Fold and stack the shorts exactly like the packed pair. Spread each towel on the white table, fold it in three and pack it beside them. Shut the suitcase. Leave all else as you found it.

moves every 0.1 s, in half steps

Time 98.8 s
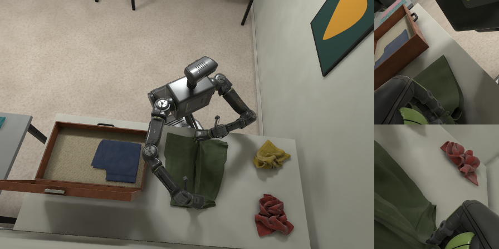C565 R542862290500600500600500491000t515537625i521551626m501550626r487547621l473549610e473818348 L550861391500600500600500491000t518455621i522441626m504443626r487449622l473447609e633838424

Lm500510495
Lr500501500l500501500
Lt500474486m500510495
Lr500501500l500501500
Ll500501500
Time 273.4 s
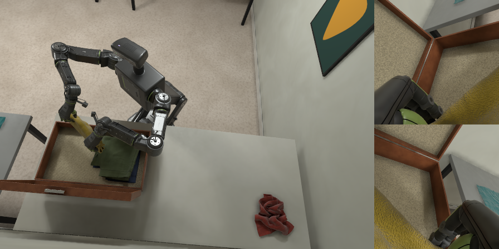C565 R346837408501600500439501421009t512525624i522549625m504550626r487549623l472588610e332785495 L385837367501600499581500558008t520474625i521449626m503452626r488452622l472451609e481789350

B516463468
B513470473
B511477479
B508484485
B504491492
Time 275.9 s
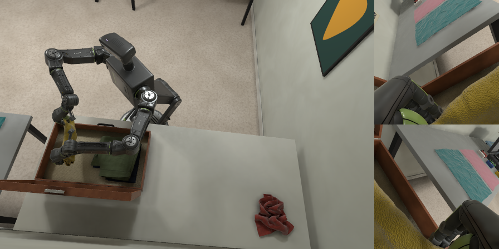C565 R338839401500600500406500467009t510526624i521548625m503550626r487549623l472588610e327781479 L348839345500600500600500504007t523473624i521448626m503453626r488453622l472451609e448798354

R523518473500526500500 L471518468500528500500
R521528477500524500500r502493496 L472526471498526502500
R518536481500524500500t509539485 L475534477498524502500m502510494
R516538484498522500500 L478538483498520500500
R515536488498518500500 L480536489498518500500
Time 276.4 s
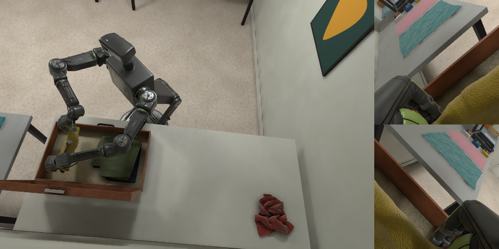C565 R343849394500600500401500489009t509526624i521548625m503550626r487548622l472588610e334787466 L341849338500600500598500482006t524472624i521448626m505453626r488453622l472451609e435805357

R513530490500514500500e518516471 L485530494498514500500
R508516497 L492516499498508500500
Rr501495497 Lt496464485
hold
hold
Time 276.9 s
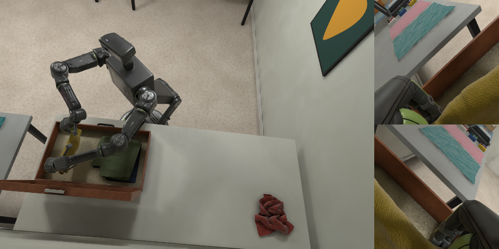C565 R344852393500600500400500493009t509526624i521548625m503550626r487548622l472588610e336789462 L339852337500600500597500477006t525472624i521448626m505453626r488453622l472451609e430808360

R500498502
L502498502
hold
hold
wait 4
R506498503501502504500 L504496501501500504500
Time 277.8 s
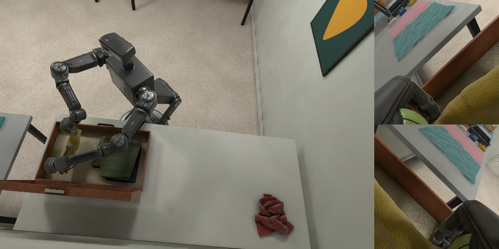C565 R344852393500600500400500493009t509526624i521548625m503550626r487548622l472588610e336789462 L339852337500600500597500477006t525472624i521448626m505453626r488453622l472451609e431808359

R510498503499500508500 L510496501501500508500
R514496502499500510500 L516498500501500508500
R516498502501500510500 L516498502501500510500
R516500502501500510500 L517498504501500510500
R514500502501500510500 L516500502501500510500
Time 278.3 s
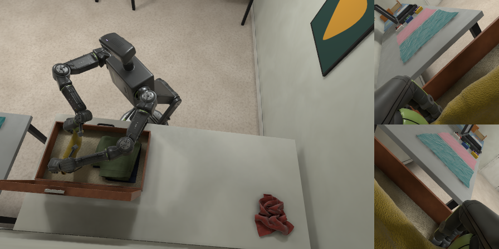C565 R348852393491600501401491493008t509526624i521548625m503550627r487549622l472588610e340788459 L343852337491600501597509477006t525471624i521448626m505452626r488453622l472451609e439810356

R516500502500500512500 L516500502500500512500
R516502502500500514500e516512482 L516502502500500514500
R516504502502500514500e515520480 L516502502502500514500
R516504502502502514500e517520479 L516502502502500514500
R516506502500500514500e517522479 L516506502502500514500i497525488
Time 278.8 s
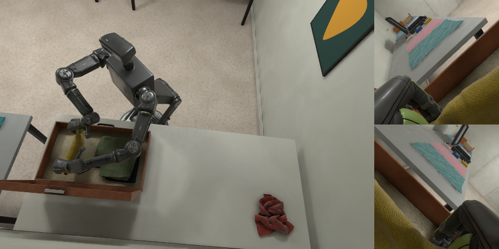C565 R352854392478598502403479493008t509526624i522549625m503551627r487549622l472588610e344791454 L347854336479598502595521478006t525471624i521447626m505452626r488453622l472451609e449815353

R516506502500500516500e519522479 L518506502502500516500
R516508502500500516500e521520479 L516506502502500516500
R516510502502500518500e523522479 L516508502500500516500
R514512502502500518500e523526479 L514512502500502518500
R514514502500500518500e525526478 L514512500500500518500
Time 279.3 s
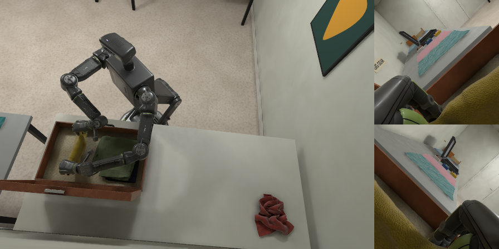C565 R355857392464593503407464492008t509527624i522549625m503551627r487549622l472588610e350797448 L351857336464593503591536477006t525470624i522446627m506451626r488453622l472451609e459821353

R512518502500500518500e528516480 L512518500502500518500
R512524502500500518500e535508477 L510524503502500518500
R510532501500500518500e537514477 L508532503502500518500
R506536501500500518500e536520479 L506536501500500518500
R488530504502500514500e517522490 L490532501500500514500
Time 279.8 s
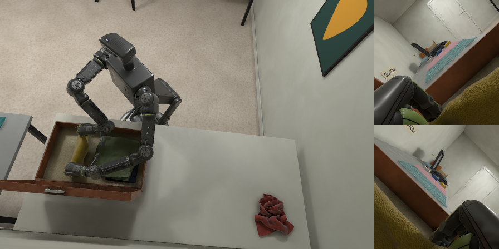C565 R357865392449586504414450492008t510527624i522549625m503551628r487549622l472588610e358801443 L352865336449586504584550478006t525470624i522446627m506451627r488453622l472451609e465831355

R471518506501500510500e492522503 L471520506501500510500
R457514508499500508500e477524511 L455512510501500508500
R453512508e474522514 L451510509
R463510507500500498500e474518516 L465508507500500498500
R478508505499500492500e476514515 L480506505499500492500
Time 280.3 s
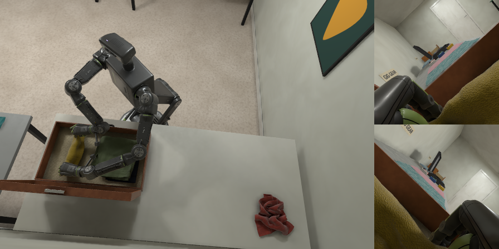C565 R347869393447585505415448492008t510527624i522549625m503552628r487549622l472588610e353807446 L342869337448585505582552479006t525469624i522446627m506451627r488453622l472451609e455836357

R488508504498500488500e478512515 L488506504498498488500
R490508503498500484500e476512517 L489506506498500484500
R493508505500500482500e476516517 L490508503498500482500
R493506505498500484500e478516517 L492506503498500482500
R494508503498500484500e478518519 L497508504498500482500
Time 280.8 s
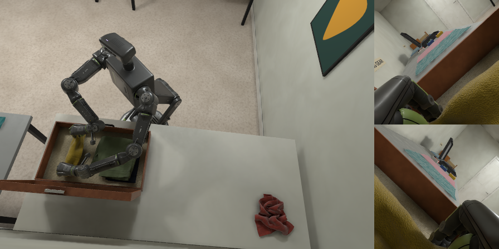C565 R345872393461592503408461493008t510527624i522549625m503551627r487549622l472588610e346810451 L339872337461592504590539478006t525470624i522446627m506451626r488453622l472451609e448831357

R496504503498500484500e482516517 L496502503496500484500
R496506503498500484500 L496506503498500484500
R496506503498500484500e482514517 L498506502498500484500
R496508503498500484500 L500508502498500484500e476480499
R499508504500500486500 L500508502498500484500e472480502
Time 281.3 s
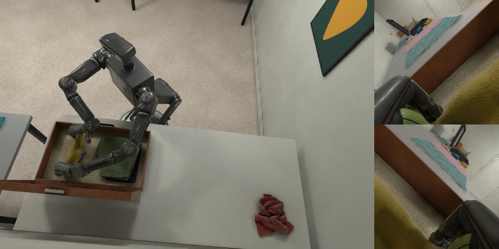C565 R344873393474597502404475493008t510526624i521548625m503550627r487548621l472588610e341814455 L339873337475597502594525477006t525471624i522447626m506451626r488453622l472451609e443825357

R498506502500500486500t509539484r501496498 L498506502498500486500
R498510502500500486500 L498510502498500486500
R501510504498500486500e489502512 L500508502498500486500
R501510504498500488500e491500509 L502508502498500488500
R501510504500500488500e491502509 L500508502498500488500
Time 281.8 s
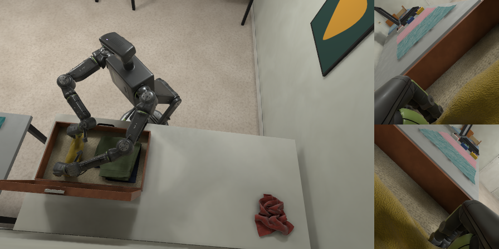C565 R344874393485599501401485493008t510526624i521548625m503550626r488548621l472588610e338813458 L339874337486599501596514478006t525471624i522448626m505452626r488453622l472451609e437821358

R501512504500500488500 L502510502498500488500
R501512504499500490500 L502510502499500490500
R503512504499500490500 L502510502499500492500
Rt509540484 L502508502499500494500
hold
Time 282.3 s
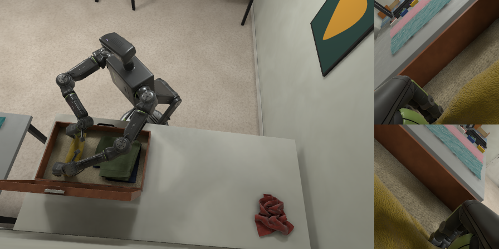C565 R344874393492600500401492493008t510525624i521547625m504550626r488547621l472588610e336813460 L339874337492600500597508478007t525472624i522448626m505452626r488453622l472451609e433820359

hold
R506502503501500496500 L506498501499502496500
R511492505501500492500 L510488501499502492500
R513480504501500490500 L512476498499500490500
R515470504500500488500 L514466500499500490500
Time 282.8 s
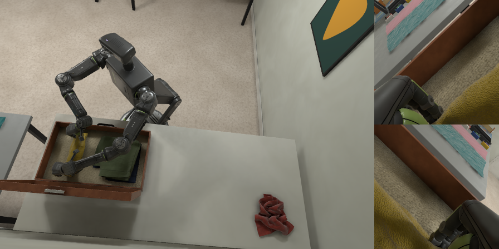C565 R346871393498600501400498493008t510525624i521548625m503550626r488547621l472588610e336813461 L341871337498600500597502478007t525472624i522448626m505452625r488453622l472451609e433817359

R516462502 L516458502499502492500
R518460502499500496500 L519456504
R520460501e503476496 L518458502
R518462502502500498500e505466491 L518464502
R514468502 L516468502
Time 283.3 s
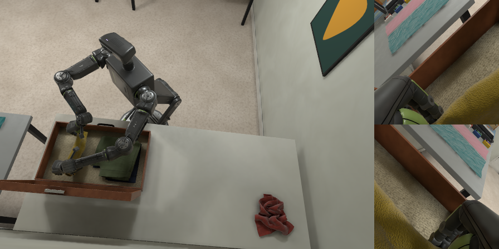C565 R351861393501600501400501493008t510525624i521548625m503550626r488547621l472588610e336806460 L346861336500600500597500477006t525472624i522449626m505453625r488453622l472451609e437812357

R512476502e507474493 L512476502t495463484
R508486503e505480495 L506484503
Re502490500
Le492498501
hold
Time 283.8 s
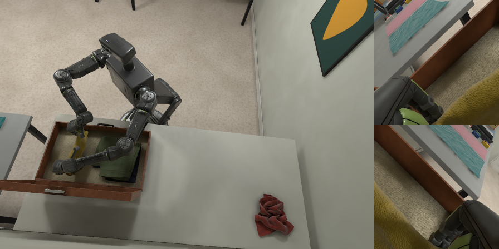C565 R352859393501600501400501493008t510525624i521548625m503550626r488547621l472588610e337802459 L347859336500600500597500477006t525472624i522449626m505453625r488453622l472451609e439811356

L500494502
hold
hold
B504496500
B513487500
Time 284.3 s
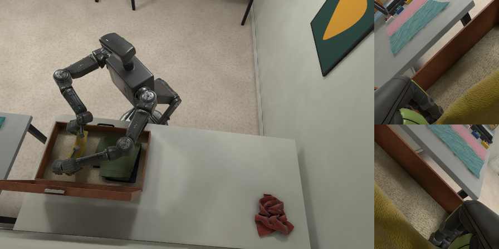C565 R351859393500600501400501493008t510525624i521548625m503550626r488547621l472588610e336802459 L346858336500600500597500477006t525472624i522449626m505453625r488453622l472451609e438810356

B523476500
B530469500
B530468499
B524475499
B512487500
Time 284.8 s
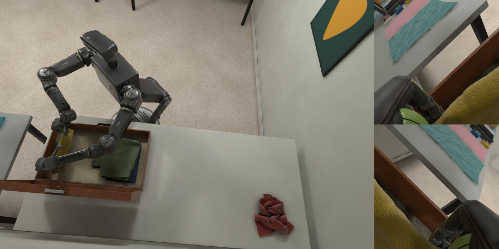C565 R328860395502600501400502493008t510525624i521548625m503550626r488547621l472588610e316802461 L322860339501600500597499476006t525472624i522449626m505453625r488453622l472451609e418810358

hold
hold
L508496499500500500500
R492502501500502498500
hold
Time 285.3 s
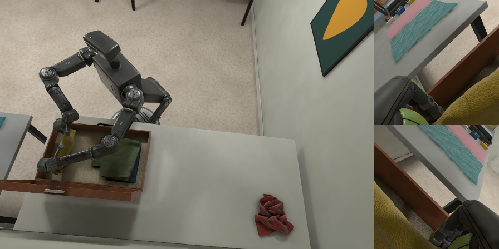C565 R331859395501600501400501493008t510525624i521548625m503550626r488547621l472588610e316802461 L326859338500600500597500477006t525472624i522449626m505453625r488453622l472451609e418810358

hold
L503496504
hold
hold
hold
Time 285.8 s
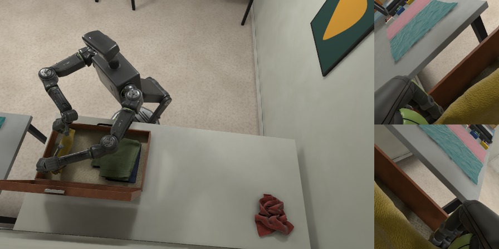C565 R331859395501600501400501493008t510525624i521548625m503550626r488547621l472588610e316802461 L325859338500600500597499477006t525472624i522449626m505453625r488453622l472451609e417810358

hold
hold
hold
hold
hold
R500498502499500494500 L501498504499500494500
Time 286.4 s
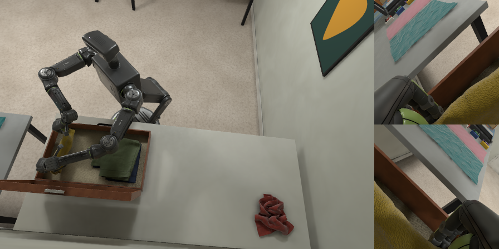C565 R330859395501600501400501494008t510525624i521548625m503550626r488547621l472588610e316802461 L325859338501600500597499477006t525472624i522449626m505453625r488453622l472451609e417810358

R498498502499500490500 L501498504498500488500
R499500504498500486500 L499498504498500486500
R501500504498500482500 L501500504498500484500
R502502502497500480500 L504502501497500480500
R504504501497500480500 L506504503497500478500
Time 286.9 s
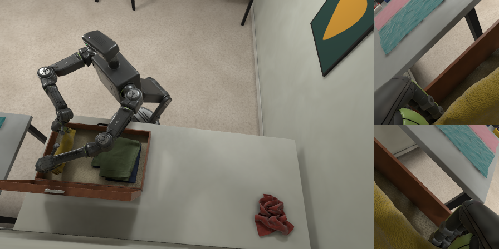C565 R331860395515599499401515493008t510525625i521547625m503550626r488547621l472588610e313804464 L326860338514599499596486477006t525473625i522449626m505453625r488453622l472451609e410807361

R506506501497500478500 L506506503497500478500
R506506501497500476500 L508508503497500476500
R510510503497500476500 L512508502497500476500
R514512502497500476500 L516510502497500474500
R524514501497500476500 L524514501497500474500
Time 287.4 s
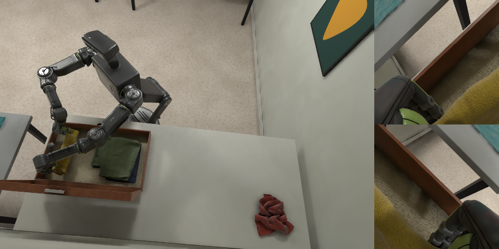C565 R334862394535594497407535492008t510525625i521547625m504549626r488547621l472588610e310809468 L329862338535593497591465478006t524473625i522449626m505453625r488453622l472451609e399806367

R532516500499500476500 L533516502499500476500
R538514499499500480500 L540514501500500482500
R542510498498500486500 L544510500498500486500
R544506500499500490500 L546506500498500488500
R544504500499500492500 L544504500499500492500
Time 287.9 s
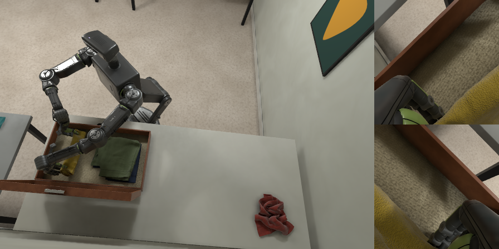C565 R345866393549587496413549492008t511525625i521547625m504549626r488547621l472588610e311815467 L340866337550587496584450478006t524473625i522450626m505454625r488453622l472451609e402807366

R538502499499500492500 L538500499499500494500
R532500500499500494500e509498489 L532498500499500494500
R518498502e505496493 L521498503
R506498503500500498500
hold
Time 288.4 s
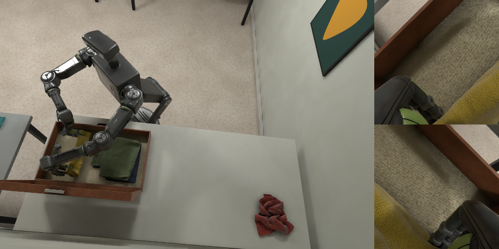C565 R352867393553585495415552492008t511525625i521547625m504549626r488547621l472588610e313816465 L347867337552585495583448478006t524473625i522450626m505454625r488453622l472451609e409807362

hold
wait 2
L501496504
R499498504
hold
hold
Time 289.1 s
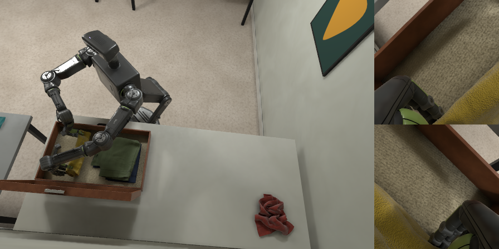C565 R352867393553585495415552492008t511525625i521547625m504549626r488547621l472588610e312816465 L347867337553585495582448478006t524473625i522450626m505454625r488453622l472451609e409807362

hold
R500490502499500506500 L499490504501500506500
R498480502500500514500 L497482504502498512500
R497474504500502518500 L498474502504498518500
R492472503499502522500e505488493 L497470504505498522500e534490485
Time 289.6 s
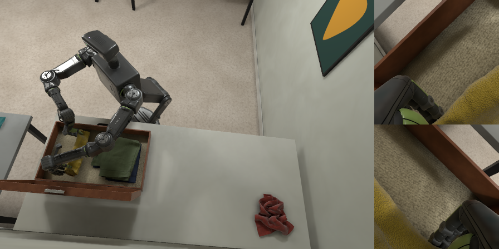C565 R351864393545589495411545492008t511525625i521547625m504549626r488547621l472588610e313812463 L346864337545589497587455478006t524473625i522449626m505454625r488453622l472451609e413806360

R492470503500500526500e512466484 L495468505505498526500e538492485
R492466503500502528500 L493466505506500527500e541494486
R490462501498502529500 L491462505508498527500e537500489
R488460500496502529500e516452486 L491458507510498527500
R485456496494502529500e518450485 L489456512512498527500
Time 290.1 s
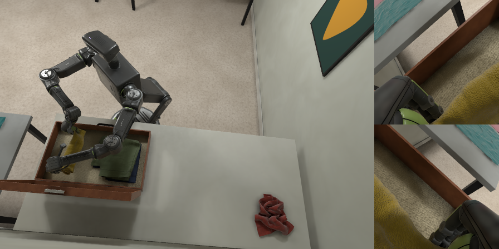C565 R347855392520598493402520493008t510526624i521548625m503550627r487548621l472588610e317802459 L342855338522598504595480477006t525472624i522448626m505453625r488453622l472451609e424805356

R487462494492502527500e520460485 L490460515512498527500
R490472487489502524500e517478488 L492472519513498522500
R494484483489500520500e517486488 L497486523516498516500
R493494481488500516500e513494490 L498492527515500510500
R495498480487500510500 L500496526515500506500
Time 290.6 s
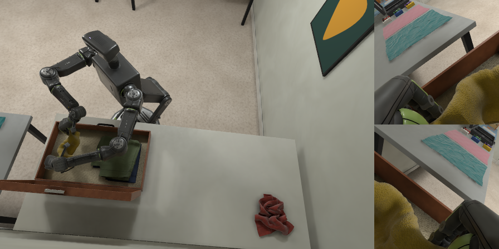C565 R344849388500599484400499493008t511527624i522549625m503551627r487548622l472588610e321795456 L340849343504599517597500478006t525471624i522448626m505452626r488453622l472451609e431807354

R498498488491500505500 L500496518509500505500
R500498498 L501498510
R500498502498500500500
hold
hold
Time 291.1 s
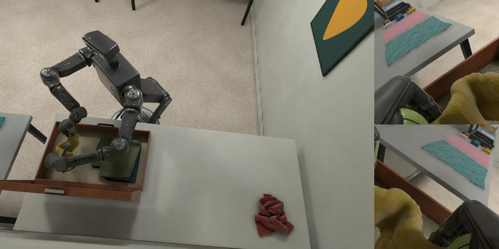C565 R343849386498598479400497493008t511527624i522549625m503551627r487548622l472588610e322796456 L340849346502598520597503478006t525471624i522447626m505452626r488453622l472451609e432808354

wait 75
R499496504 L500496502
R495490511504502503500 L493490495497500504500
R491482519509502507500 L487482490493500509500
R485478524512500511500 L480478485489498512500
R477476527514502512500 L476476483488498514500
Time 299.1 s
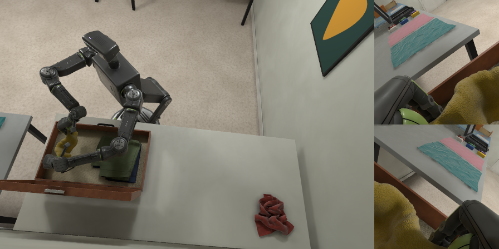C565 R341847389494599485400493493008t511527624i522549625m503551627r487548622l472588610e322793456 L337847343497599516597507478006t525471624i522447626m505452626r488453622l472451609e431808354

R471478526516502512500 L470476488486500516500
R466480521516502514500 L464478491484498518500
R458482518515502518500 L457482496489498520500
R452484515511502521500 L450486501495498521500
R445488511507500521500 L444488504497498523500
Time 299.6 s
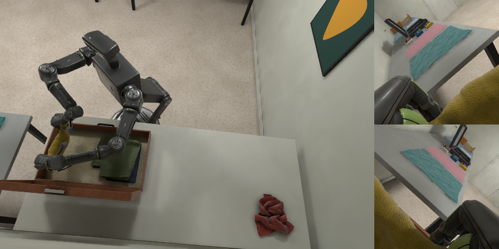C565 R330842394479598499402479493008t511527624i522549625m503551627r487548622l472588610e321789458 L326842339480598506595520478006t525470624i522447627m506451626r488453622l472451609e427809355

R441488512505500522500 L440488506497498523500e467510508
R441492512505502522500 L442494506497498521500e467510510
R445498509505502520500e501482506 L446496507497498521500
R452504506504500518500e504482503 L453502508499500520500
R458506506502500516500e504486501 L458506506500500518500
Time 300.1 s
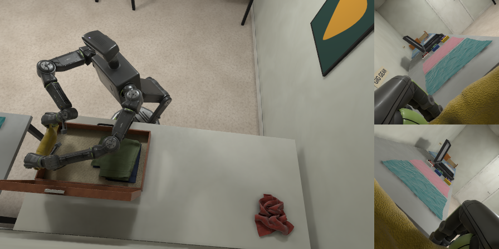C565 R314841396462593504408463492008t511527624i522549625m503552628r487549622l472588610e320785460 L309841340462592504590538478006t525469623i522446627m506451626r488453622l472451609e418812358

R464508505500500514500e502494500 L464510505502500514500
R471506506500500512500 L471508506502500512500
R483504506 L483504506499498508500
R495500505501500504500
hold
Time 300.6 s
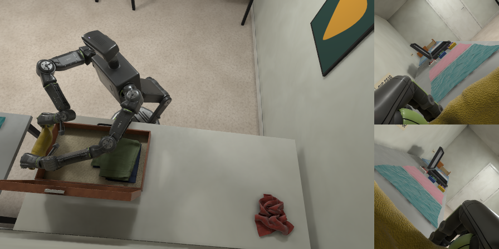C565 R307843397455589504411455492008t511528624i522549625m503552628r487549622l472588610e320784461 L302843341455589504587545479006t525469623i522446627m506451627r488453622l472451609e414816360

hold
hold
hold
R508500503 L506498503
R514502502e499518494 L514500502
R516504500e497524494 L516502500
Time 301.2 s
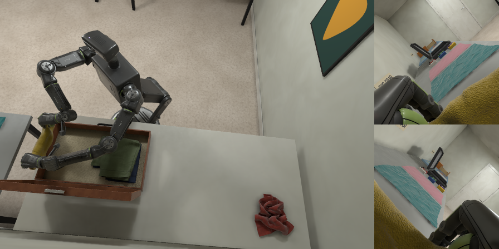C565 R309844397455589504411455492008t511528624i522549625m503552628r487549622l472588610e320785460 L304843341454589504587545479006t525469623i522446627m506451627r488453622l472451609e416817359

R512506500e497520496 L512504500
R508512503498500502500e499522494 L506510503500500502500
R503518504499500504500e497528494 L504518503501500504500
R503524504501500504500e495538495 L503524504501500504500
R502526502501500506500e495544495 L502524502501500506500
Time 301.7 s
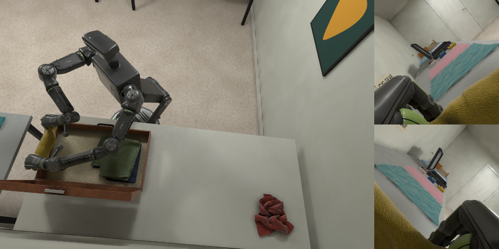C565 R311848397453588504412453492008t511528624i522549625m503552628r487549622l472588610e319793459 L306848341453588504586547479006t525469623i522446627m506451627r488453622l472451609e418820359

R504526501501500506500e501538492 L506526501501500506500
R510524501499500506500e505532491 L510524501499500506500t495467486
R516522502499500506500e507538489 L514522502499500506500
R520522501501500506500e512526486 L521520503501500506500
R520520501501500508500e522506481 L522518501501500508500
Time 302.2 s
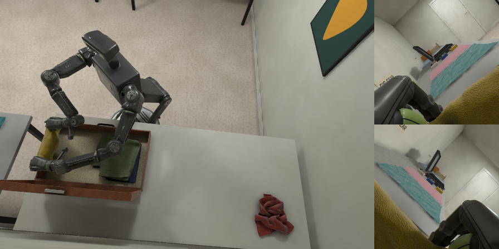C565 R314855396449586505414449492008t511528624i522549625m503552628r487549622l472588610e320802456 L309855340449586505583551479006t525469623i522446627m506450627r488453622l472451609e422826359

R522520501501500508500e524500481 L522520501501500508500
R522516501501500506500e524500481 L522518501499500506500
R522518501501500504500e522502483 L520516499499500506500
R518518502499500504500e522506483 L518516502501500506500
R516516502499500504500e520506485 L518514500
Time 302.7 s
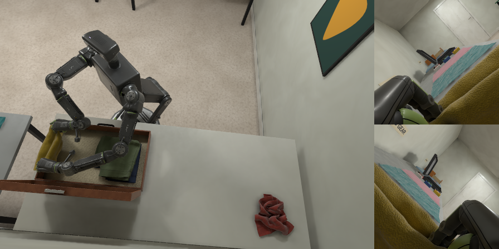C565 R319860396444583505417444492008t511528624i522549625m503551628r487549622l472588610e327802451 L314860340444582505580556479006t525469623i522446627m506450627r488453622l472451609e429832359

R512514502501500504500e515506490 L514514502500500502500
R510512501e515506490 L508510503
R506512501 L506512503
R506510503 L506512503
R504504503 L504502501
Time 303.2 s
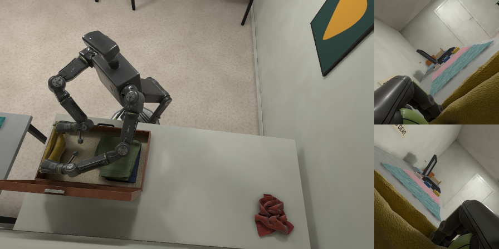C565 R322864395443582505418443491008t511528624i522550625m503552628r487549622l472588610e330804449 L317864340443582505580557479006t525469623i522446627m506450627r488453622l472451609e432835359

hold
hold
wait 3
R498494502499500494500 L499492504499500494500
R498488502498500486500e476500517 L499486504498500486500
R499484504497500480500e469506522 L499482504497500480500e492476499
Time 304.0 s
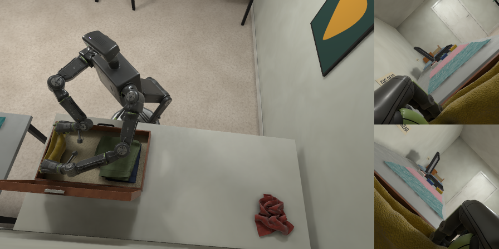C565 R322864395447585505415448492008t511528624i522549625m503552628r487549622l472588610e328804450 L317864340448585505583552479006t525469623i522446627m506450627r488453622l472451609e431832358

R497484504497500476500e467510525 L497482504497500476500e479456491
R497488504496500472500e467514527 L497488504498500472500e472442490
R496488503496500470500 L498484500496500472500
R498494502498500470500 L499494504496502470500
R500494502498500470500 L499492504498500470500
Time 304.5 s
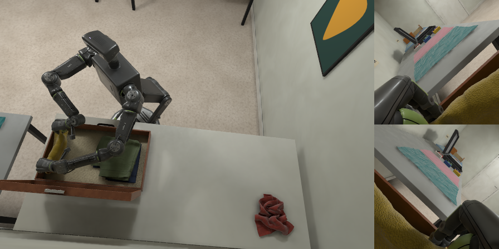C565 R322861395471596502405471493008t511527624i522549625m503551627r487548621l472588610e319806457 L317862340471596503593529477006t525470624i522447627m506451626r488453622l472451609e423820357

R501494504498500472500 L501492504498500472500
R499494504497500474500 L501494504497500474500
R500496502497500478500 L501496504497500478500
R500498502498500482500 L501496504498500482500
R500498502498500488500 L502496502498500488500
